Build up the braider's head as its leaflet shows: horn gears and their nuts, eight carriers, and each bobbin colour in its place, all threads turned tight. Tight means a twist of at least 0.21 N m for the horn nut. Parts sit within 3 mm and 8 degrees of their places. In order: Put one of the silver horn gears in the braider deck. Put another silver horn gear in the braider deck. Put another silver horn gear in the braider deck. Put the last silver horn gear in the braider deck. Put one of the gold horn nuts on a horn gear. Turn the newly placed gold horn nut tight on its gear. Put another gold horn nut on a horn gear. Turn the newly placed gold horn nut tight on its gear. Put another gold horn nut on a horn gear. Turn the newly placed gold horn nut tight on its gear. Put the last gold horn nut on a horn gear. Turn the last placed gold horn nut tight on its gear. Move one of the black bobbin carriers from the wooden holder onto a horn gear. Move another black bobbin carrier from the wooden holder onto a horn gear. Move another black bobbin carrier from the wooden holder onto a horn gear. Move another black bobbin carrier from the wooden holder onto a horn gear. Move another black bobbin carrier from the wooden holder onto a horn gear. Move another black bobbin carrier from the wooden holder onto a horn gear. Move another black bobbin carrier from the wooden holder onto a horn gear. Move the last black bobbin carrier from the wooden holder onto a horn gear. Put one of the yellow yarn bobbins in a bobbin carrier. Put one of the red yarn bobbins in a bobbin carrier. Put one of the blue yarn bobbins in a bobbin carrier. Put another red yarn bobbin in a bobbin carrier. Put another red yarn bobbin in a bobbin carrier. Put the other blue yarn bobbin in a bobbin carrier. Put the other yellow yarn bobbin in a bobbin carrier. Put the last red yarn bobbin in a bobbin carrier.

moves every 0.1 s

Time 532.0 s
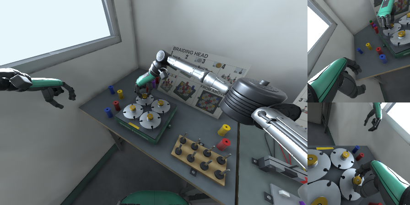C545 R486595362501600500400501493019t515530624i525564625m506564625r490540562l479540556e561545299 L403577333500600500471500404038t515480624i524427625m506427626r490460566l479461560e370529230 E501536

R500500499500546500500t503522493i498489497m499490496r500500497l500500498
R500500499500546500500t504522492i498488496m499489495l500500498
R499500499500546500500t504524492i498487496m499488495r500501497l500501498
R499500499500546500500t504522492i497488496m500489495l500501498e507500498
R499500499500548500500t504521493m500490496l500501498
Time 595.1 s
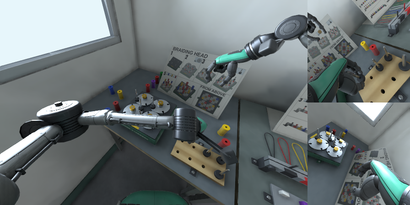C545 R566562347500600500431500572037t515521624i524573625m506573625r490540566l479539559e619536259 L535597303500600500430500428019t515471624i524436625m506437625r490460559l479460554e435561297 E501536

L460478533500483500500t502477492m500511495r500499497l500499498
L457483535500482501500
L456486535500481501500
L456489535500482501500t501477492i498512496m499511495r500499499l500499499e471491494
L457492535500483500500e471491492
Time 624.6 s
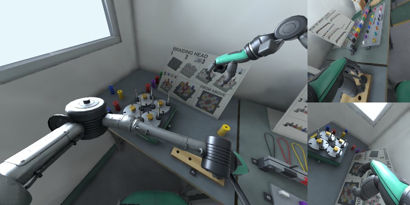C545 R566562347500600500431501572037t515521624i524573625m506573625r490540566l479539559e619536259 L557607273500600500402500482032t515477624i524429626m506429625r490460566l478461559e453559298 E501536

L500511499
L500507500
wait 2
Lt500498500i500503500m500502500
Lt500492500i500506500m500508500
Lt500490500m500510500
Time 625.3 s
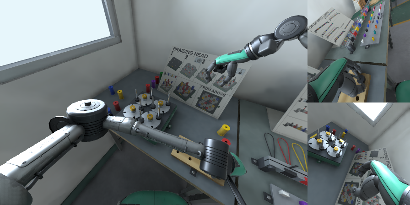C545 R566562347500600500431501572037t515521624i524573625m506573625r490540566l479539559e619536259 L557609273500600500402500482030t515476624i524431626m506432625r490460566l478461559e453560297 E501536

Lt500495499i500503499m500501499
Lt501486495i499508497m500502497r500500498l501500498
Lt503476491i498513496m500507495r500500497
L499500501t503474491i498515496m500509496l501500497
L500494500t503474491m500511496r500500497
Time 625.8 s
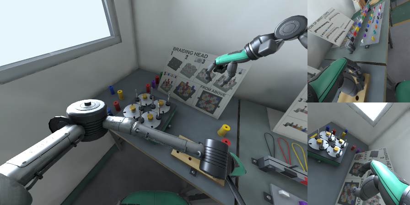C545 R566562347501600500431501572037t515521624i524573625m506573625r490540566l479539559e619536259 L557609273500600500402500482020t515470623i524436625m506435623r490460563l479460557e453561297 E501536

L500488500i498512496m499512496r500500497l500500498
L500480500i498513496m499513495l500500498
L499475501500498500500t502474490r500500497l500500498
L494464504500494500500l500499498
L488455508500491500500e494479507
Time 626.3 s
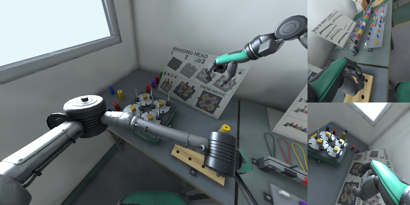C545 R566562347500600500431500572037t515521624i524573625m506573625r490540566l479539559e619536259 L556599274500600500402500478019t515470624i524436625m506436624r490460559l479460554e453557298 E501536

L478453515500488500500r500499498l500499498
L469459521500487500500
L460470527500485501500
L455478530500484501500r499499499l500499499
L453485531500483501500
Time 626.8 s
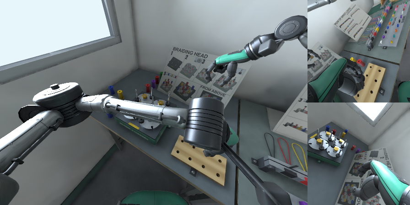C545 R566562347500600500431500572037t515521624i524573625m506573625r490540566l479539559e619536259 L540580284501600500410501456019t515470624i524436625m506436624r490459557l478459552e439549301 E501536

L452488531500482501500
L452490531499481501500r500499499e455493492
L452491532499480501500e456492490
L452491532500480501500e458492487
L452491532500480501500
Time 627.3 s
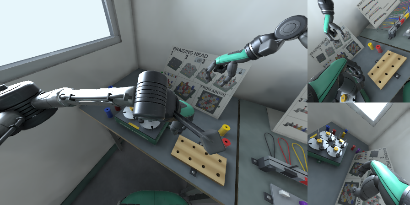C545 R566562347500600500431500572037t515521624i524573625m506573625r490540566l479539559e619536259 L517575300501600500429500429019t515470624i524436625m506436624r490458556l478458551e416546297 E501536

L452490532500480501500
L452490532500479501500
L452490532500480500500
L452490532500480501500
L452490532500481501500
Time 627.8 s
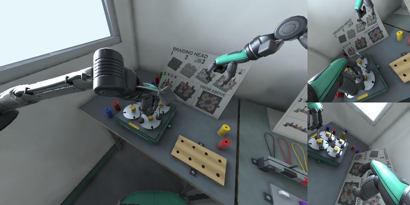C545 R566562347500600500431500572037t515521624i524573625m506573625r490540566l479539559e619536259 L495571315501600500454500411019t515470624i524436625m506436624r490458556l478458551e399544287 E501536

L453491532500481501500e475491481
L453495532500482500500
L453500531500483500500
L458513528500485501500
L464527523500486501500
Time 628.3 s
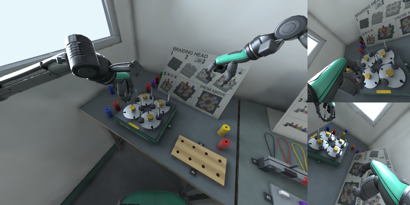C545 R566562347500600500431500572037t515521624i524573625m506573625r490540566l479539559e619536259 L469569332501600500486500401019t515470624i524436625m506436624r490458556l478458551e388542278 E501536

L474541516500487501500
L484547510501489500500
L492543505501491500500
L497533501501494500500e500508498
L500518500
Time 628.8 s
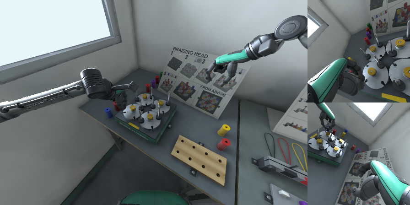C545 R566562347500600500431501572037t515521624i524573625m506573625r490540566l479539559e619536259 L461589337500600500504500400019t515470624i524436625m506436624r490458556l478458551e386548273 E501536

hold
L500499500500500500500
L500499499t501475490m500513494
hold
hold
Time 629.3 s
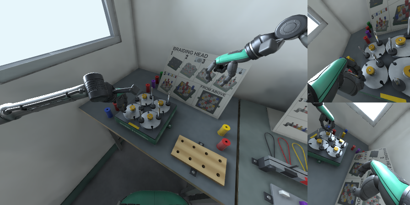C545 R566562347500600500431501572037t515521624i524573625m506573625r490540566l479539559e619536259 L461591337500600500505500400019t514470623i524436625m506436624r490458556l478458551e386548273 E501536

hold
Lt501482494i498508498m500510496r500499499l500500499
Lt501483495
hold
hold
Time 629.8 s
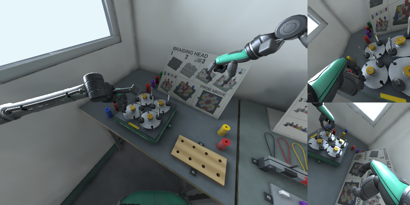C545 R566562347500600500431501572037t515521624i524573625m506573625r490540566l479539559e619536259 L461591337500600500505500400020t514471624i523436625m506436624r490457555l478458550e386548273 E501536

L500502500
L500504500
L500505500
L500505500
L500507500
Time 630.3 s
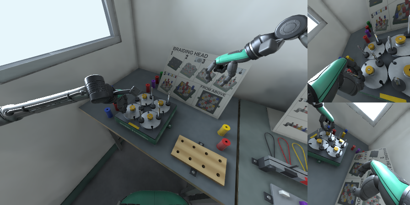C545 R566562347500600500431501572037t515521624i524573625m506573625r490540566l479539559e619536259 L461593337500600500505500400020t514471624i523436625m506436624r490457555l478458550e386549273 E501536

L500509500
L500509500
L499508500
L499505500
hold
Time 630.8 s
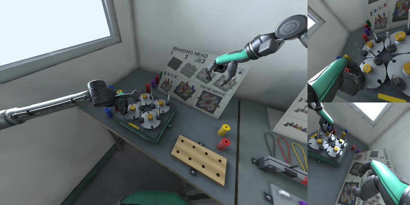C545 R566562347500600500431500572037t515521624i524573625m506573625r490540566l479539559e619536259 L461597337500600500505500400020t514471624i523436625m506436624r490457555l478458550e386550273 E501536

Lt502480493i499508498
R500500500 Lt502477492i499509497m499511495
Lt503474491i499511497m499512495
Lt501487496i499505498m500506497
Lt500501500i499500500m501500500
Li499499500m501499500
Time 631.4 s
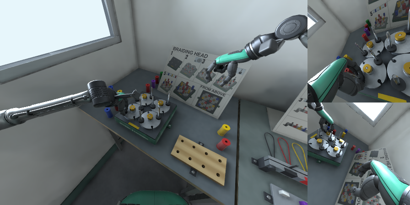C545 R566562347500600500431500572037t515521624i524573625m506573625r490540566l479539559e619536259 L461597338500600500505500400022t515472624i523436625m506435624r490457555l478458550e386550273 E501536

Lt500502500i500498500m500498500
Lt500502500i500497500m500498500
Lt500503500i500497500m500497500
Lt500507500i500492500m500494501r500502504l501502502
Lt500508500i500491500r500501503l501502505
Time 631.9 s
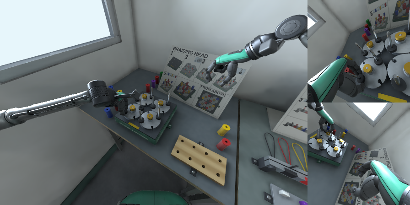C545 R566562347500600500431501572037t515521624i524573625m506573625r490540566l479539559e619536259 L461597338500600500505500400028t515475624i523432625m506431624r490457556l478459551e386550273 E501536

Li500491500m500496501r500502507
Lt500502501i501493501r500501504l500501506
L500494500t500499501i501495501m500498501
L500483500r500500502l500500504
L500471501i500501500r500500502
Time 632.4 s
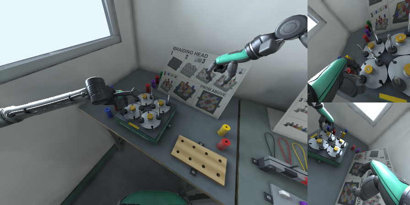C545 R566562347500600500431501572037t515521624i524573625m506573625r490540566l479539559e619536259 L461594337500600500505500400040t515480625i524422626m506427625r490459562l478461558e386549273 E501536

L500465500i500504500r500500502l501500501
L500460501500501500500r500500502
L499456502500503500500
L497457509500504500500r500500502e501483505
L493463518500506500500
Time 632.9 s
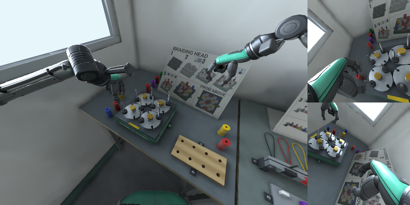C545 R566562347500600500431501572037t515521624i524573625m506573625r490540566l479539559e619536259 L460573340500600501501501400038t515480625i524426626m506427626r490459566l479461559e386543275 E501536

L489477530499507500500
L485495540500509500500
L482512546500510500500
L481523546501511500500
L482528545501512500500
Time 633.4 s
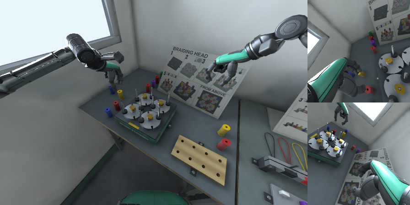C545 R566562347501600500431501572037t515521624i524573625m506573625r490540566l479539559e619536259 L453574360500600499484499401038t515480625i524426626m506427626r490459566l479461559e388543278 E501536

L482530544501512500500
L483531543501510500500e512508511
L483532542501509500500e515508513
L486531535501507500500e515509511
L490528523501505500500e512510508
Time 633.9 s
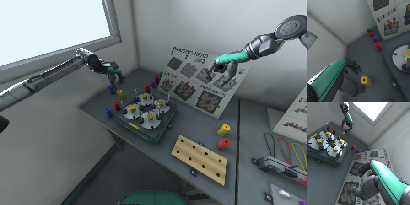C545 R566562347501600500431501572037t515521624i524573625m506573625r490540566l479539559e619536259 L445590380500600499468499405038t515480625i524426626m506427626r490459566l479461559e395547283 E501536

L495520512e506507503
L498511504
L499503501501500500500
hold
hold
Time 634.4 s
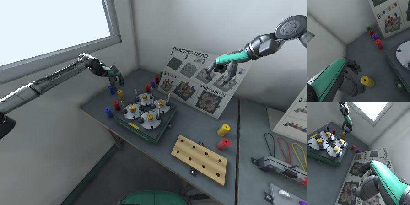C545 R566562347500600500431501572037t515521624i524573625m506573625r490540566l479539559e619536259 L444593382500600500466500406038t515480625i524426626m506427626r490459566l479461559e397549284 E501536

L500505499
L500510498
L500514498
L500516499
L500518500
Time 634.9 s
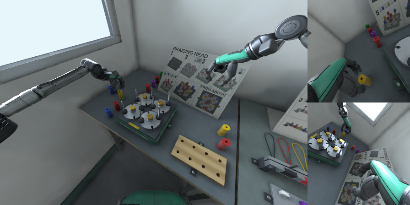C545 R566562347500600500431501572037t515521624i524573625m506573625r490540566l479539559e619536259 L444599382500600500467500406038t515480625i524426626m506427626r490459566l479461559e397551284 E501536

L500517500
L500512500
L500507500
L501502500
hold
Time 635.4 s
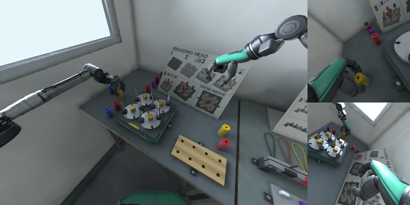C545 R566562347500600500431501572037t515521624i524573625m506573625r490540566l479539559e619536259 L444604382500600500467500406038t515480625i524426626m506427626r490459566l479461559e397553284 E501536

hold
hold
Lt500496500i500503500m500503500
Lt500493500i500506500m500506500
hold
Lt500494500i500506500m500506500
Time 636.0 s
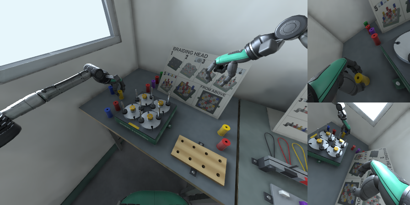C545 R566562347500600500431501572037t515521624i524573625m506573625r490540566l479539559e619536259 L444604382500600500467500406027t515474625i524432626m506432626r490459566l479461559e397553284 E501536

Lt500498499i500501499m500501499
Lt501488497i499505499m500506498r500500499l500500499
L500498500t502478493i498509497m499510496r500500497l500500497
L501486499t502474491i498512497m499513495l501500497
L503472497t502479493i499510497m500511496r500500497
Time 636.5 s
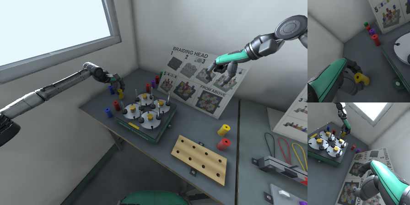C545 R566562347500600500431501572037t515521624i524573625m506573625r490540566l479539559e619536259 L445601381500600500467500406022t515471624i524434625m506432625r490459563l479461557e397553284 E501536

L510458492t501483495i499509498r500500497l501499498
L518453486t501485496i499508498m500510497l500500498e495482501
L527452481r500500497l500500498
L532456477t501482494i498509497m499511496r500500497l500500498
L537461474t502481494l500499498
